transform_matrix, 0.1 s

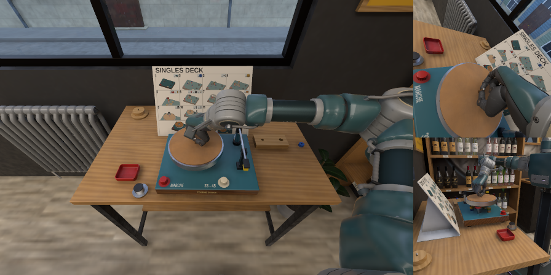R 510 -90 933, 5 4 -100, 90 43 6, 0, tips 17 38 106, 19 54 109, 7 45 63, -10 43 56, -22 42 51. Base. Camera 132 -25 1344, 68 -18 -71, -26 -97 0
matrix: -0.434 0.900 0.047 0.510 0.901 0.433 0.037 -0.090 0.013 0.058 -0.998 0.933; gripper: 0.000; thumb: 0.017 0.038 0.106; index: 0.019 0.054 0.109; middle: 0.007 0.045 0.063; ring: -0.010 0.043 0.056; little: -0.022 0.042 0.051
base: 0.000 0.000 0.000

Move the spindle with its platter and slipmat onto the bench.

matrix: -0.434 0.899 0.047 0.510 0.901 0.433 0.037 -0.090 0.013 0.058 -0.998 0.936; gripper: 0.001; thumb: 0.022 0.063 0.086; index: 0.026 0.027 0.083; ring: -0.010 0.043 0.055; little: -0.021 0.042 0.052
